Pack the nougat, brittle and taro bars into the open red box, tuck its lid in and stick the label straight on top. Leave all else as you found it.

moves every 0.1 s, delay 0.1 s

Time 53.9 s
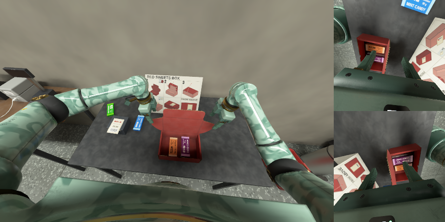C552 R564628332479598502491500400072e593597265 L483628341520598498510500600072e411568303 E505551

hold
hold
R501500499500500500500
R500501500500500500460 L500501500500500500460
R499507500500500500460 L502506499499500500460
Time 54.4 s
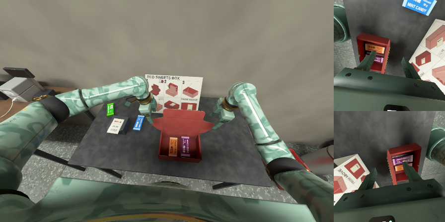C552 R564628332479598502491500400072e593598265 L483628341520598498509500600072e411568303 E505551

R498513500499500500463 L504513498499501499469
R497519500 L505518498499501499500
R496521500499500500500 L505519499499500500500
R496518499e488507496 L505518498
R498514499499501500500e491506497 L504514498
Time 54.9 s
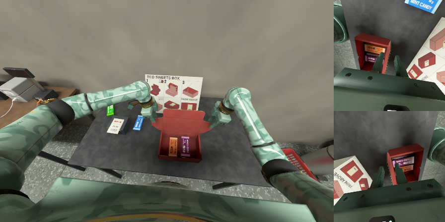C552 R562637332479598500491498400030e589601263 L485636341521598496510502600030e415572302 E505551

R499508499 L501507499500500500500
R499503500500500500500
R500499500 L500499500
hold
R500499499500500500470 L500500499500500500470
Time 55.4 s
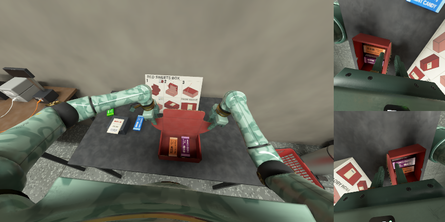C552 R562640332479598499491497400030e587601263 L486639341521598496510502600030e415573302 E505551

R500500500
R500500500
hold
R500500499501501500500 L500499499500499500500
R498500497501507500500 L501499497501494500500
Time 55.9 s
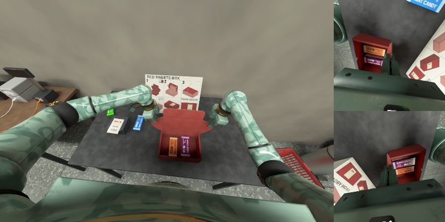C552 R562640332479598500490498400002e587602263 L486639340521598496510502600002e415573302 E505551

R497500494501514500500 L502500494501487500500
R495500491502520500500 L504500491502480500500
R493500489503525500500 L505500488503475499500
R491501487503531500500e492514474 L506501485503469499500
R489501485504535500500e486516472 L508501482503465499500
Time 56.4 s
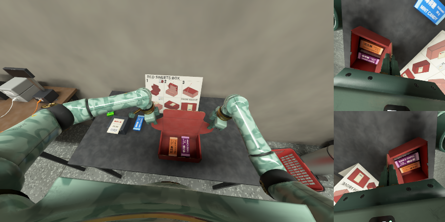C552 R561640328481598511458502409002e587606253 L486639337521598507477498597002e411574299 E505551

R488501485504538501500e483516472 L509501481504462499500
R487502486504539502500e479515474 L510502482504461499500
R486502488503539503500e474513476 L512502485503461497500
R485502489503540504500 L513503487503461496500
R484503491504539505500 L514503488503461495500
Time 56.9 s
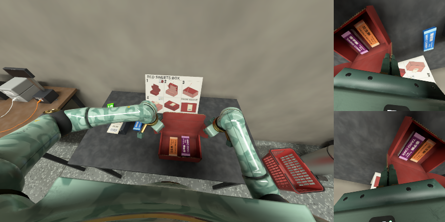C552 R556641321493596528409505460002e576614239 L490640329513596526418496557002e414580297 E505551

R485504491505538505500 L514504488505462494500
R486507488509533506500 L512507485509467493500
R489511484515526505500 L509511482514474493500
R494515481519515503500 L505515480519486494500
R498518481522505500500 L501518480522496496500
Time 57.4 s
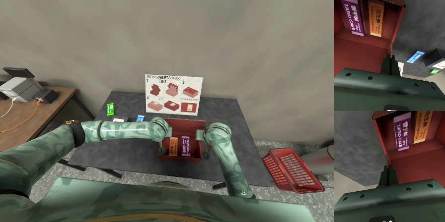C552 R549644315507587548402497518002e570616220 L495643321503588548400503501002e421592289 E505551

R499520483524500497500e536488457 L499520482524500498500e500519479
R500522485525499497500 L498521484525501499500e503517480
R500522487523499496500 L498521487523502499500e506516481
R500521489521498495500 L498521489522502499500e509516482
R499519491518498495500 L498519491519502500500e510514484
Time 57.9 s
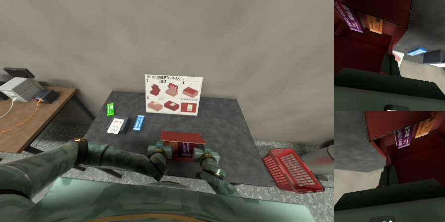C552 R549654308510556582401494516002e581610202 L495654314507558581400505505002e423601279 E505551

R499516493514499496500 L498516493516502500500e511512486
R499513495510499497500 L499513494512501500500e509509489
R499510496507499498500 L499509495509501500500
R498506497503499499500 L500505496
L500502498501501500500
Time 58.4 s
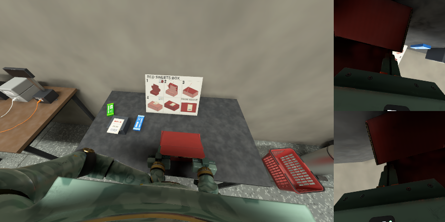C552 R549661305510535593401497512002e578610199 L494660312508536593400503508002e427606274 E505551

R499502499499500500500
hold
hold
R499501499499500500540 L501500498499500500540
R500500497499500500540 L500500497499500500540
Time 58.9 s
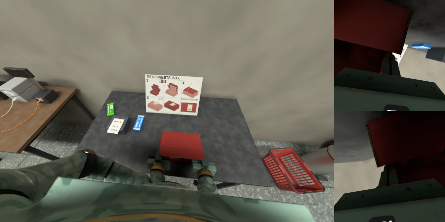C552 R549661305510534593401497512002e578610199 L494660312508536593400503508008e427606274 E505551

R502497491499500500540 L496497492500500500540
R507494483499499498514 L491494485499501501540
R514491476496496492500 L485492481495501504540
R521490473493492485500 L479492482490501507525
R527487476490487477500 L475489484484502511500e472487505
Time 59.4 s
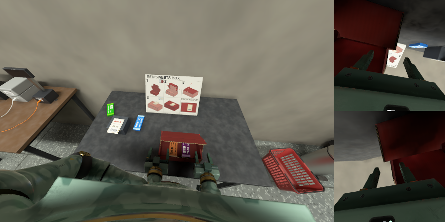C552 R553658297509538592400505508056e586605192 L489658305508541591400500509098e419605272 E505551

R531484482488483471500 L473485487478503515500e471482510
R529481497487480469500 L473478493474505517500e471478513
R525480513487478470500 L475473498472507517500e473476515
R516481530487476470500 L480468503472509515500e478474519
R508484541487473470500 L484466508473511513500e485471524
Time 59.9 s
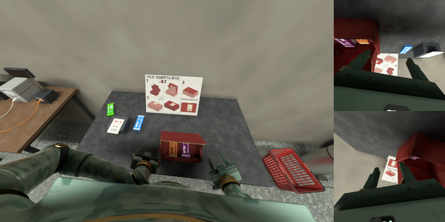C552 R566649295502555583420551469056e613593203 L476647300499577564405480523100e404593279 E505551

R502488547487471471500 L490464511474513511500e490467528
R497490549486469473500 L496463513474515508500
R491492550487467474500 L504460516474519505500
R487496549487465477500 L513458518474522501500
R482499547488464480500 L526459518474526495500
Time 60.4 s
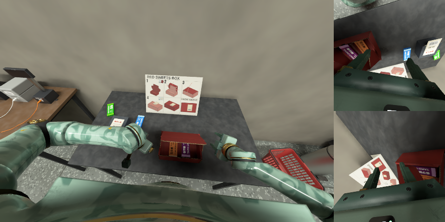C552 R565645320493574566482565426056e620588239 L474628306499597523421485559100e402575294 E505551

R477502544488464483500 L539462517475529489500e521485522
R474504538489463486500 L549471514479531483500e528502515
R473506533490462489500 L554480511483531478500e532513509
R472510526492463492500 L554489506486529474500e534522502
R471514519493464494500 L553496503488528471500e536528497
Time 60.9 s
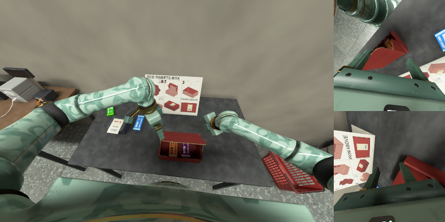C552 R553648340479589540551545426056e610582268 L496612313526594478467530590100e417575301 E505551

R471520510493464497500 L551502501490526469500e539531492
R472524502494465499500 L548505500492524468500
R474528496495465501500 L544506499493522469500
R476531492496467503500 L539507498493520471500
R478531490498473504500 L532506497494516475500
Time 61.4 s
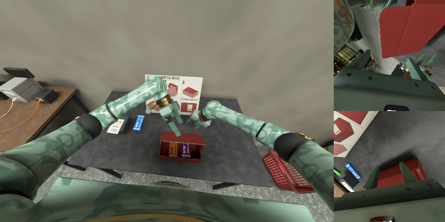C552 R539660344465593511587537468056e591585280 L521613313553565445531546583100e439587298 E505551

R481530491499480503500 L525505497496512479500
R486525493499489502500 L519504498497509484500
R489519495 L515503499497507488500
R495511497 L509502499
L503501499500501498500
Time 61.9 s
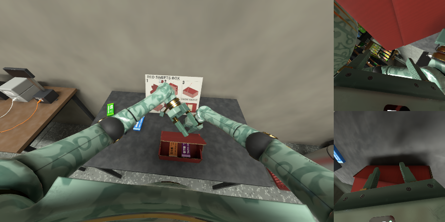C552 R530674340459591499591541489056e577590282 L533615313557542429560537571100e454587296 E505551

hold
hold
R500499496 L500506493
R501499493 L500511486
R502499492 L500514483
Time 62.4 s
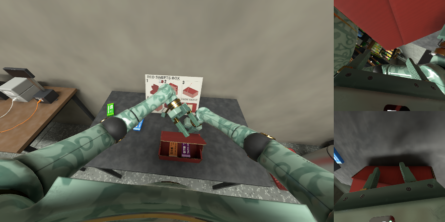C552 R530674339459591499591541489056e579590280 L533617310557541429561536571100e453589294 E505551

R501499492 L499514484501499500500
R500499495 L499515491
L500514497501500500500
R500500499 L500512499504500499500
L500512497509499499500
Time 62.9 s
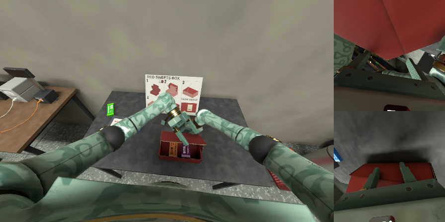C552 R531673337459591499591540489056e582591280 L533624306558542430560535572102e451594291 E505551

L499512496513498498500
L499512496516498497500
L499514497518498497500
L499516498519498498500
L498516499520498499500e489516479
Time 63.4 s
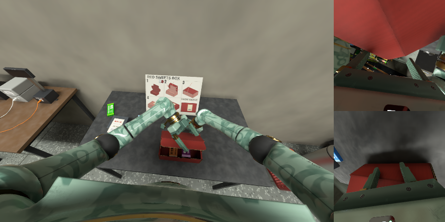C552 R531673338459591500591541490056e582591280 L533630302562555444558516580103e444601284 E505551

L499516499521497499500
L499516499521497499500
L499515500520497500500
R500500498500501500500 L498517501519497502500
L498518502518497502500
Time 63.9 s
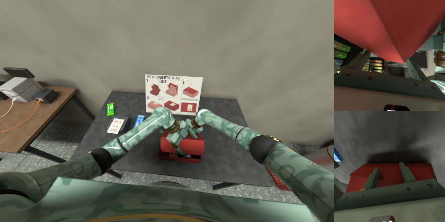C552 R531673337459591500591541489056e582590279 L532638301564570469554488583101e439608273 E505551

L498516502515497502500
L499512501511497502500
L499507501506498501500
hold
L500501501501500500497
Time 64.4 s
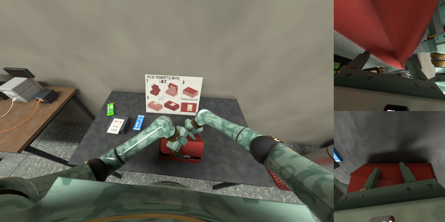C552 R531673337459591500591541489056e582591279 L531644302563576486551473582101e438610267 E505551

hold
L500501500500500500490
hold
L499502499499501501504
hold
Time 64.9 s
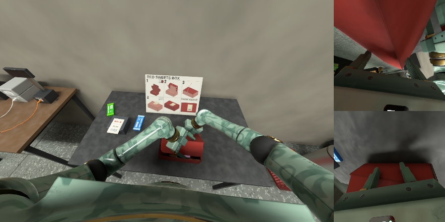C552 R531673337459591500591541489056e582591279 L531643302564576487550471582095e437610267 E505551

R500500499
hold
L500501500500500501490
L499505501504499502500
L497509501508498504500
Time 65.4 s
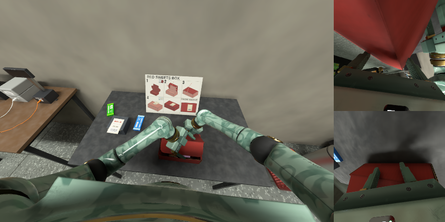C552 R531673337459591500591541489056e582591279 L531643303564576488550471582096e437611266 E505551

L495514502510496507500
L494516505509494509500
L494517509502492511493
L494516512495489512500e517499504
L493517512489488513500e520497509
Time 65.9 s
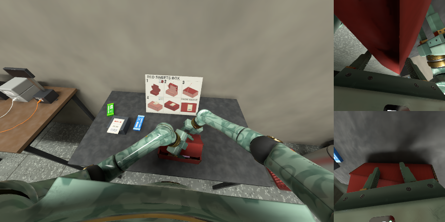C552 R531673337459591501591540488056e582591280 L530648305556582505544465583093e439612263 E505551

L493516511486489512500e519496512
L493513509486492510500
L495510507487493508500
L496509505490495506500
hold
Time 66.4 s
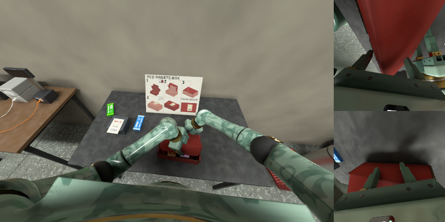C552 R531673337459591500591540488056e583591279 L527653309545589497533487594088e445610267 E505551

hold
hold
R500500500500500500500 L500500500500500500500
hold
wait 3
L499502502497498501500
